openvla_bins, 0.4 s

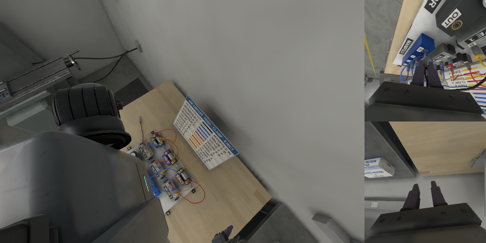R 233 513 604, 63 2 78, -53 -72 45, 31. L -252 317 806, 60 47 65, 45 -87 21, 12. Base. Head 68 69. Camera 964, 0 -36 -93

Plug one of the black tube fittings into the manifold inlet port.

128 128 128 128 128 128 83 128 131 137 128 128 128 0 128 128 128 128 128
